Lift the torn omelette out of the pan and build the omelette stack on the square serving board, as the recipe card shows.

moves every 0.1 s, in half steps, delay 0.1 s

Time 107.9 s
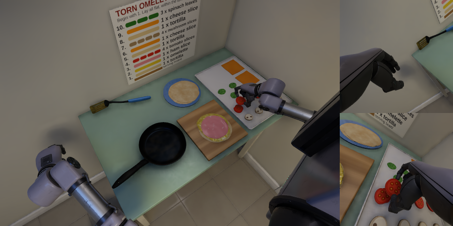C555 R590708407497600499460500592026t515518608i523575610m505544573r489540565l473538558e657653326 L400682320481595526545532416032t515477625i523430625m505430626r487430622l467429609e486652245

R435500460500464500500
R436500462500464500500
R438500461499464498500
R437500459500464500500
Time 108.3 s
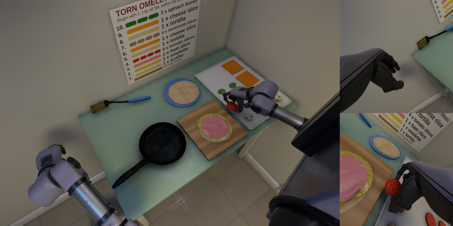C555 R578708400498600499440499580026t515518608i523575610m505544573r489540565l473538558e649658321 L400682320481595526545532416032t515477625i523430625m505430626r487430622l467429609e486652245

R435502460500464500500
R435502460502464499500
R435502460502464499500
R434502458499464498500
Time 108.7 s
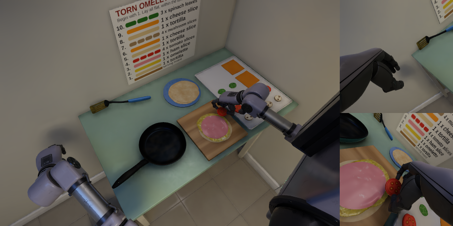C555 R562708390499600500419499559026t515518608i523575610m505544573r489540565l473538558e632664314 L400682320481595526545532416032t515477625i523430625m505430626r487430622l467429609e486652245

R435500460499464498500
R439502463500466500500
R449516467500470500500
R464528476500478500500
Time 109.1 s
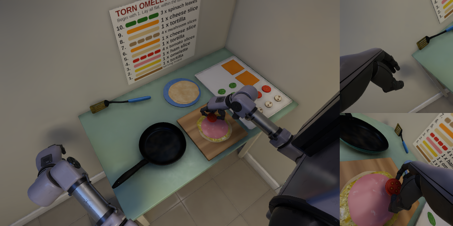C555 R550709383500600500408500538026t515518608i523575610m505544573r489540565l473538558e620666311 L400682320481595526545532416032t515477625i523430625m505430626r487430622l467429609e486652245

R482532488
R494530496500498500500
R502520499
R501506502500500500500
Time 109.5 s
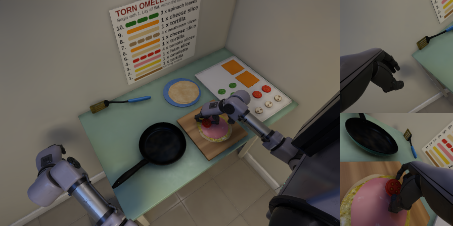C555 R545715380500600500404500529026t515518608i523575610m505544573r489540565l473538558e615666309 L400682320481595526545532416032t515477625i523430625m505430626r487430622l467429609e486652245

hold
R500500500
Rt501501500i500499500
Rt500500501i500500501l500499501
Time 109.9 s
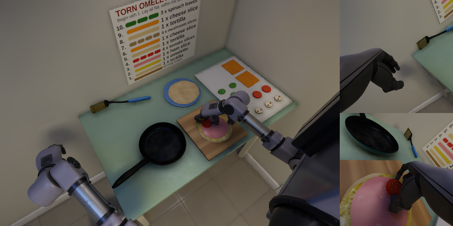C555 R545716380500600500404500529026t515518608i523575610m505544573r489540565l473538558e615666310 L400682320481595526545532416032t515477625i523430625m505430626r487430622l467429609e486652245

Rt500497502i500502502r500500501
Rt500496502i500504502m500500501
Rt500496502
hold
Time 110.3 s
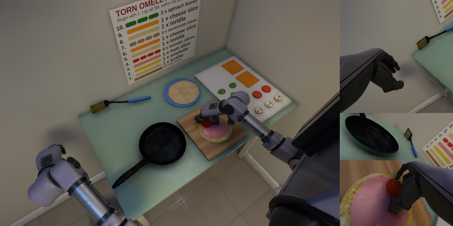C555 R545716380500600500404500529030t515515610i524578612m505543574r489540566l473537559e615666310 L400682320481595526545532416032t515477625i523430625m505430626r487430622l467429609e486652245

Rt500499500
hold
hold
R503472501500502500500t500501500i500499500
R510448504500508500500
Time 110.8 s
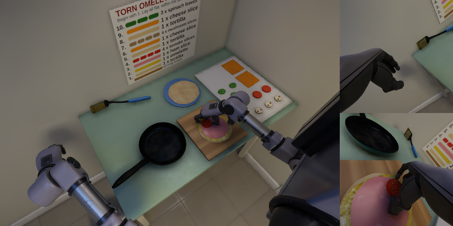C555 R545715380500600500404500529033t515513611i524579612m505544574r489540566l473537559e615666310 L400682320481595526545532416032t515477625i523430625m505430626r487430622l467429609e486652245

R524452511500520500500
R539470516498532501500
R546484517498538501500
R549492518498538501500
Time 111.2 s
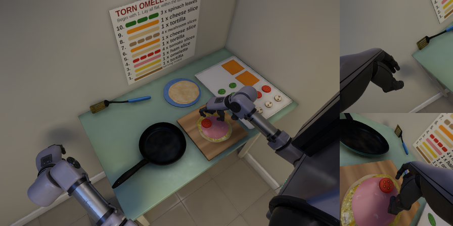C555 R551706382500600499411500545032t515514611i524579612m505544574r489540566l473537559e619666308 L400682320482595526545532416032t515477625i523430625m505430626r487430622l467429609e486652245

R547496519499536503500
R549496518500538500500
R546498517500538500500
R545498520500538500500
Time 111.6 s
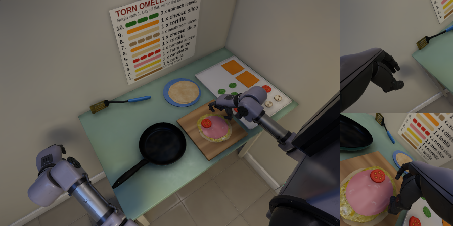C555 R562705386498600499427500568032t515514611i524579612m505544574r489540566l473537559e628664307 L400682320482595526545532416032t515477625i523430625m505430626r487430622l467429609e486652245

R547502519500538500500
R547504519498538501500
R546508517498536501500
R547508519500538500500
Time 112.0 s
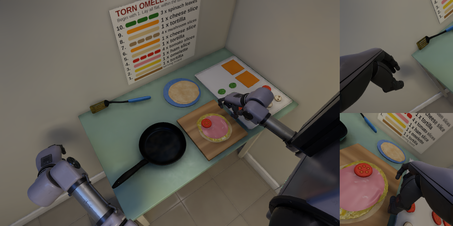C555 R572706390497600498449500586032t515514611i524579612m505544574r489540566l473537559e636662307 L400682320481595526545532416032t515477625i523430625m505430626r487430622l467429609e486652245

R549512518500538500500
R546514517500538500500
R546514517500538500500
R544512516501536502500
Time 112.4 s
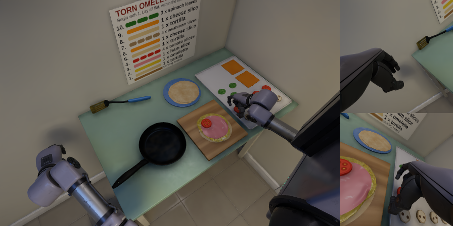C555 R582708394496600499475500597032t515514611i524579612m505544574r489540566l473537559e642661308 L400682320482595526545532416032t515477625i523430625m505430626r487430622l467429609e486652245

R536510513500528500500
R524508510500520500500
R511504506500510500500
R507502501500504500500
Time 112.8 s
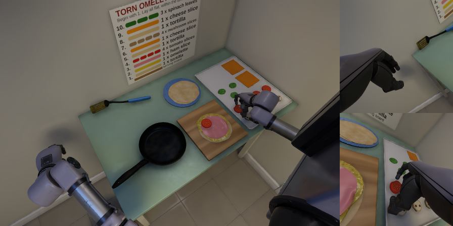C555 R588710396495600499494500600032t515514611i524579612m505544574r489540566l473537559e646659309 L400682320481595526545532416032t515477625i523430625m505430626r487430622l467429609e486652245

hold
hold
R498500501
hold
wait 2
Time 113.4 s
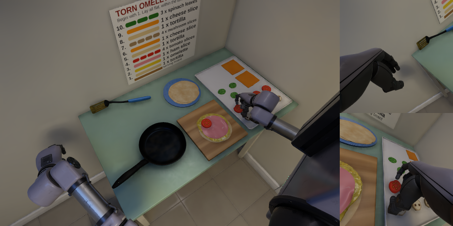C555 R589710397495600500494500600032t515514611i524579612m505544574r489540566l473537559e646659310 L400682320481595526545532416032t515477625i523430625m505430626r487430622l467429609e486652245

R508516514
R514530529
R517538536498500501500
R516542532
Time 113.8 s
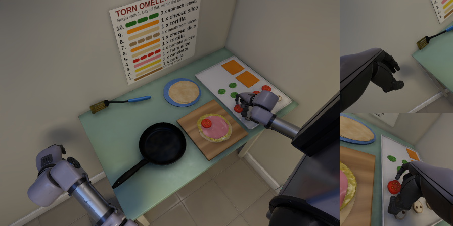C555 R591714400495600499494500600032t515514611i524579612m505544574r489540566l473537559e647659313 L400682320481595526545532416032t515477625i523430625m505430626r487430622l467429609e486652245

R510538524
R503528512
R501520502
R500514500
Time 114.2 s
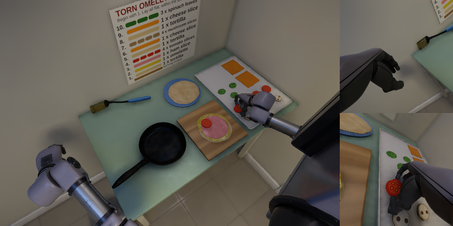C555 R593722405494600499494501600032t515514611i524578612m505544574r489540566l473537559e647659318 L400682320481595526545532416032t515477625i523430625m505430626r487430622l467429609e486652245

R501512497i500501500
R501512497499502498500
Ri500502501
hold
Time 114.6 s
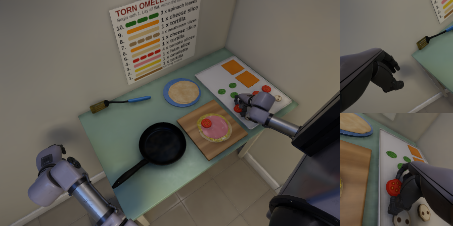C555 R592722405495600499495501600032t515514610i524578611m505544574r489540566l473537559e647659317 L400682320481595526545532416032t515477625i523430625m505430626r487430622l467429609e486652245

Rt501502499i500500499
R501510497t501504500i500497500m500500499
R501508497t501507499i500494499m500500497r500500497l500501498
Rt500509499i499491498l500500497
Rt500508498i499493498m500500497r500500497
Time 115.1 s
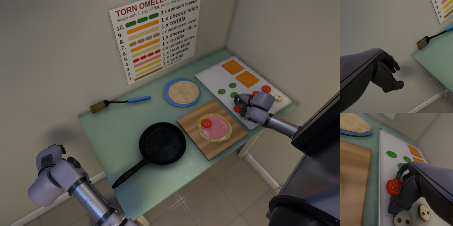C555 R592722405495600499495501600030t515515609i524577610m505544573r489540565l473538559e646659317 L400682320481595526545532416032t515477625i523430625m505430626r487430622l467429609e486652245

Rm500500497r500500497l500500498
Rt501504500i500496500m500500497l500500498
Rt501503500i500497500m500500497r500500497l500500498
Rt501502500i500498500r500501498l500501499
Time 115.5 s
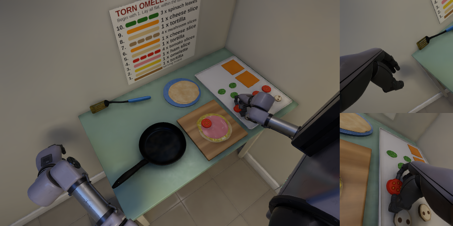C555 R592722405495600499495501600026t515518608i523574609m505544569r489540561l473538555e646659317 L400682320481595526545532416032t515477625i523430625m505430626r487430622l467429609e486652245

Rr500501500
Rt500502500m500500502r500501502l500501501
Ri500499500m500500503r500500503l500500502
R501500497i500499501m500500503
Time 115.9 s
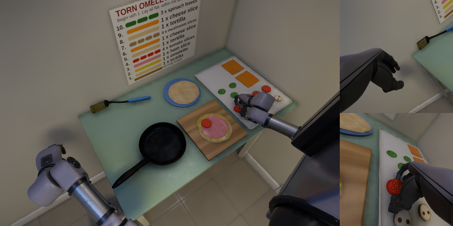C555 R592722405495600499495501600027t515517608i523575609m505544568r488541561l473539555e646659317 L400682320481595526545532416032t515477625i523430625m505430626r487430622l467429609e486652245

R501498497t500502500m500500502r500499502l500499502
R501494497m500500502r500500502
R502490499t501502500m500500502r500500502l500500502
R500484500
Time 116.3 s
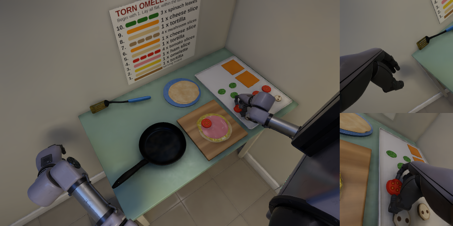C555 R593721404495600499495501600028t515517608i524576610m505543571r489540564l473538557e647659317 L400682320481595526545532416032t515477625i523430625m505430626r487430622l467429609e486652245

R500480500m500500501
R500474500t500502500
R500470500r500500501
R500470500
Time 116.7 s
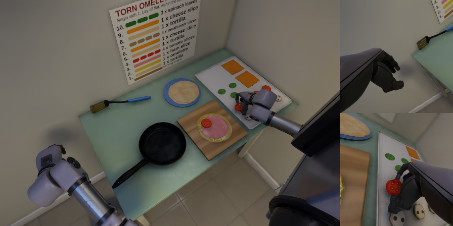C555 R593717405495600499495501600028t515517609i524576610m505543573r489540564l473538558e648658318 L400682320481595526545532416032t515477625i523430625m505430626r487430622l467429609e486652245

R500474500
R500484500t500499500i500501500m500500502r500500501l500499501
Rt500498500i500503500
Rm500500501l500500501
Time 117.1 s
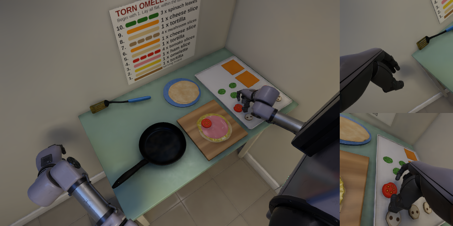C555 R593712404495600499495501600026t515518609i523574610m505543574r489540566l473537559e651657319 L400682320481595526545532416032t515477625i523430625m505430626r487430622l467429609e486652245

hold
Rt500499500
R499500498500502500500t500498500i500501500
R494496492500508500500t500497502i500502502
R487494484500514500500t500498502
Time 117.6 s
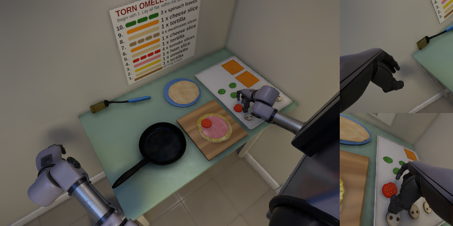C555 R593712404495600499496501600030t515515609i524577610m505543574r489540566l473538560e649658318 L400682320481595526545532416032t515477625i523430625m505430626r487430622l467429609e486652245

R479492476500520500500
R478492474502524499500
R482494479502520499500
R490496487500512500500
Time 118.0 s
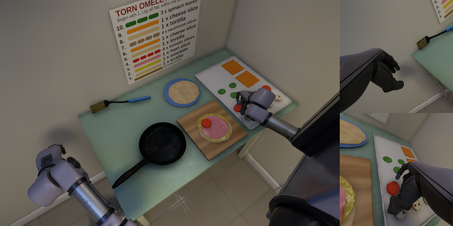C555 R589711400495600500509501600032t515514610i524579612m505543574r489540566l473538560e642661312 L400682320481595526545532416032t515477625i523430625m505430626r487430622l467429609e486652245

R495500493500506500500
hold
R499500498
hold
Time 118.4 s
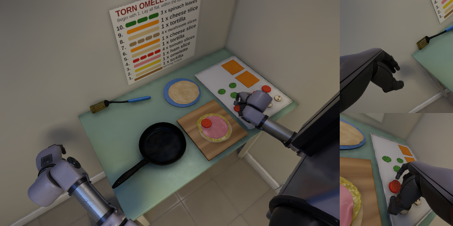C555 R588710398495600501515500599032t515514611i524579612m505543574r489540566l473538560e637662309 L400682320481595526545532416032t515477625i523430625m505430626r487430622l467429609e486652245

hold
hold
R512514512
R522530526
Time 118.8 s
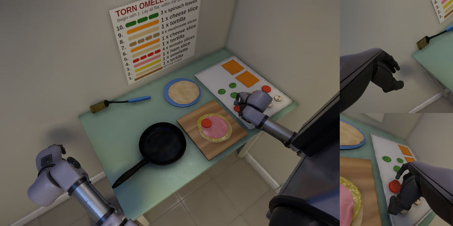C555 R588711399495600501515500599032t515514611i524579612m505543574r489540566l473538560e639662310 L399682320481595526545532416032t515477625i523430625m505430626r487430622l467429609e486652245

R529540531
R523542529
R515538520
R505528511
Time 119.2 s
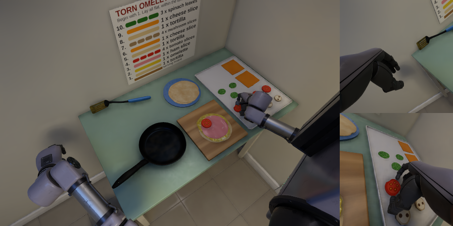C555 R593719404495600500515500599032t515514611i524579612m505543574r489540566l473538560e642661315 L400682320481595526545532416032t515477625i523430625m505430626r487430622l467429609e486652245

R502520504500500500500
R500514500
hold
Ri500501501
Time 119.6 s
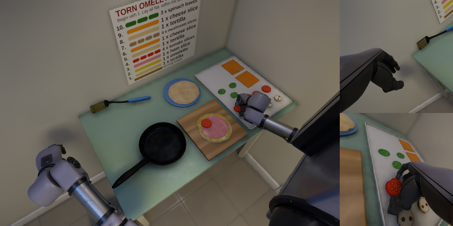C555 R593722406495600501515500599032t515513610i524578611m505543574r489540566l473538560e642661316 L400682320481595526545532416032t515477625i523430625m505430626r487430622l467429609e486652245

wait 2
R501510497t500503500i500499500
Rt501507499i500495499m500500498r500500498l500500498
Rt501511498i500491497m500500497r500500497
Rt500511498i499490497m500500497r500500497l500500497
Rt500510498i499490497m500500497r500500497
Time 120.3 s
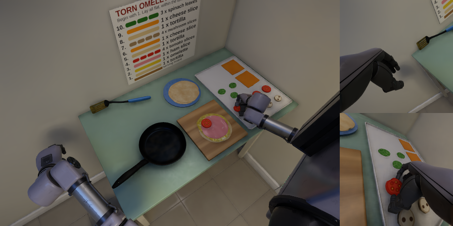C555 R593722405495600501515500599026t515518608i523575609m505543571r489541563l473538557e642661316 L400682320481595526545532416032t515477625i523430625m505430626r487430622l467429609e486652245

Rt500507499i499494499m500500497r500500497l500500498
R501506497t501505500i500496500m500500497r500500497l500500498
Rt501503500i500497500m500500497r500500497l500500498
Ri500498500m500500497r500501498l500501498
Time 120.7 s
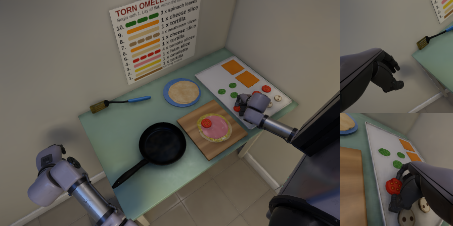C555 R593722405495600501515500599025t515519608i523574609m505544568r489541560l473538555e642661316 L400682320481595526545532416032t515477625i523430625m505430626r487430622l467429609e486652245

R501506497t501502500m500500499r500501500
Ri500498500m500500502r500500502l500500501
Ri500498500m500500503r500500503l500500502
Rt500502500m500500503r500499503l500500502
R501504497i500499501m500500503r500499503l500500502
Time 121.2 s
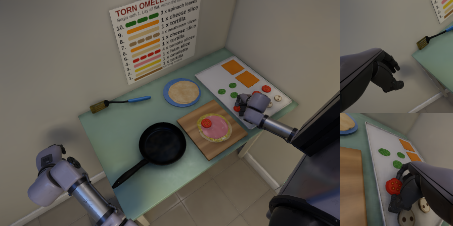C555 R593722406495600501515500599026t515518608i523574609m505544569r488541561l473538555e642661316 L400682320481595526545532416032t515477625i523430625m505430626r487430622l467429609e486652245

R501502497
R501498497m500500502l500499502
R501494497t501502500r500500501
R500488500m500500501
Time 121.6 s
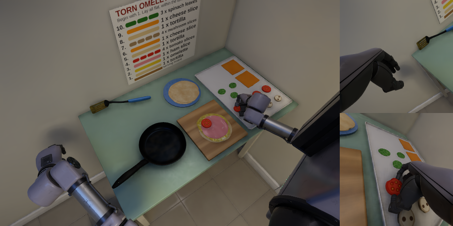C555 R593722405495600501515500599027t515517608i523575610m505543571r489540563l473538557e642661316 L400682320481595526545532416032t515477625i523430625m505430626r487430622l467429609e486652245

R500484500m500500501r500500501l500500501
R500484500
R500490500t500499500i500501500m500500502r500500502l500500501
Rt500497500i500503500l500500501
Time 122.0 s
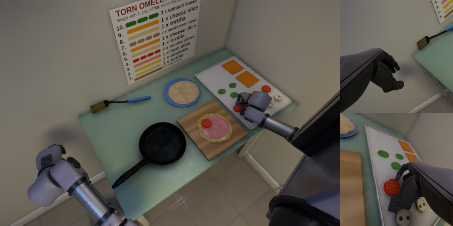C555 R593719405495600500515500599025t516519608i523574610m505543573r489540564l473538558e643661316 L400682320481595526545532416032t515477625i523430625m505430626r487430622l467429609e486652245

hold
hold
hold
R506474504t500499500i500501500
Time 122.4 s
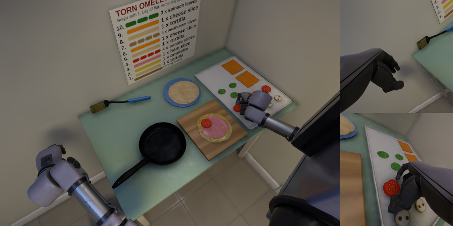C555 R593719405495600500515500599029t516516608i524576610m505543574r489540566l473538559e643661317 L400682320481595526545532416032t515477625i523430625m505430626r487430622l467429609e486652245

R518452512t500498502i500502502
R547452530500498500500t500498502i500502502
R574464547500496500500
R587482556
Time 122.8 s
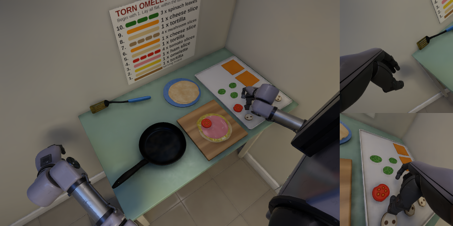C555 R600710409495600501514500599032t516514610i524579612m505543574r489540566l473538559e651657322 L399682320481595526545532416032t515477625i523430625m505430626r487430622l467429609e486652245

R588496558500496500500
R572506546
R547506528
R523506514
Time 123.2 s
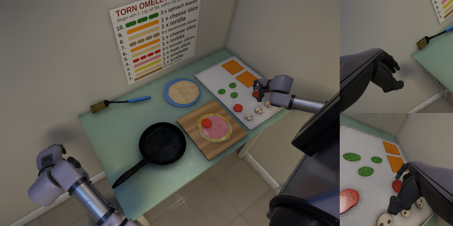C555 R617710420495600500512500599032t516514610i524579612m505543574r489540566l473538559e671640337 L400682320482595526545532416032t515477625i523430625m505430626r487430622l467429609e486652245

R509504507
R503502503
hold
hold
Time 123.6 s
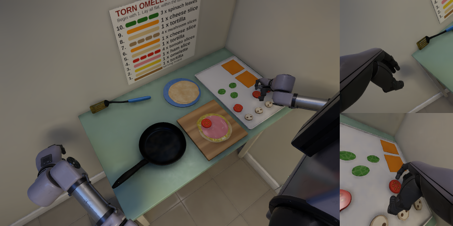C555 R619710422495600500512500599032t516514610i524579612m505543574r489540566l473538559e673638339 L400682320481595526545532416032t515477625i523430625m505430626r487430622l467429609e486652245

hold
R509514511
R520528526
R524538531
R522542532
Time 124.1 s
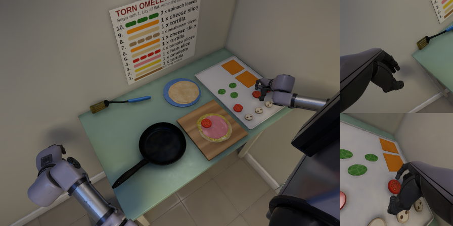C555 R621713424495600500512500599032t516514610i524579612m505543574r489540566l473538559e671639340 L400682320481595526545532416032t515477625i523430625m505430626r487430622l467429609e486652245

R513538521
R507528510500500500500
R502520504
R500514500
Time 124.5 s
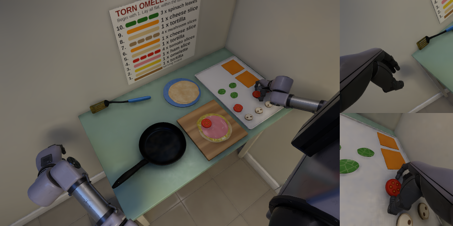C555 R624721429495600500512501599032t516514610i524579612m505543574r489540566l473538559e667643340 L400682320481595526545532416032t515477625i523430625m505430626r487430622l467429609e486652245

R499510498
Ri500502501
Rt500500501
hold
Rt500502499i500500499
Rt500504500i500497500m500500499r500500499
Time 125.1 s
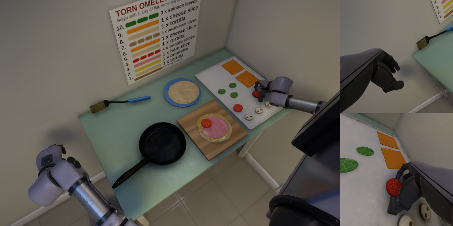C555 R624722429495600500512500599032t516514610i524577611m505543574r489540566l473538559e666644340 L400682320481595526545532416032t515477625i523430625m505430626r487430622l467429609e486652245

Rt500508499i499494499m500500497r500500497l500500498
Rt500509499i499492498
R500508496t501507498m500500497r500500497l500500497
Rt501506499m500500497r500500497
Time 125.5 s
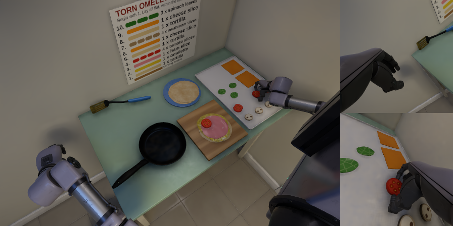C555 R624722429495600500512500599026t515518608i523575609m505543571r489540563l473538558e665644340 L400682320481595526545532416032t515477625i523430625m505430626r487430622l467429609e486652245

Rt501504500i500496500m500500497r500500497l500500498
Rt501502500i500497500m500500497r500500497l500500498
Ri500498500r500501499l500501498
Rm500501500l500501500
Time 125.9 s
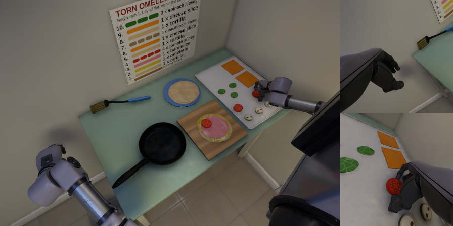C555 R624722429495600500512500599026t515518608i523574609m505544568r489540559l473538555e665644340 L400682320481595526545532416032t515477625i523430625m505430626r487430622l467429609e486652245

Rt500502501i500499501m500500502r500500502
Rm500500503r500500503l500500502
Rt500501501
Rm500500502r500500502l500499502
R503504497m500500502
R503500497r500499502
R501496497i500499500l500500501
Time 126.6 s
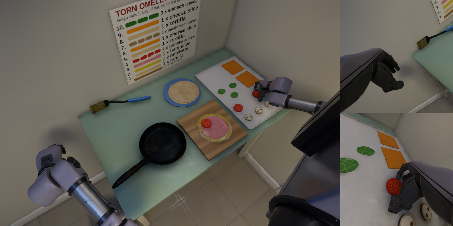C555 R624722429494600500512500599027t515517608i523575609m505544571r489541563l473538557e665644340 L400682320481595526545532416032t515477625i523430625m505430626r487430622l467429609e486652245

R501492497m500500501r500500501
R499484498
R500478500
R500474500
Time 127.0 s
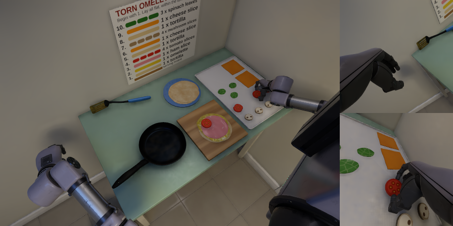C555 R624719429495600500512501599027t515517609i523575610m505544572r489540565l473538558e668642341 L400682320481595526545532416032t515477625i523430625m505430626r487430622l467429609e486652245

R500470500
R500470500
R501474502l500500501
R500484500
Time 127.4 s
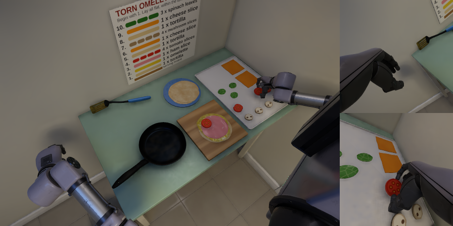C555 R624713429495600500512500599027t515517609i523575610m505544573r489540565l473538558e672636344 L400682320481595526545532416032t515477625i523430625m505430626r487430622l467429609e486652245

Rm500500501
R500500500
hold
R497500499500498500500
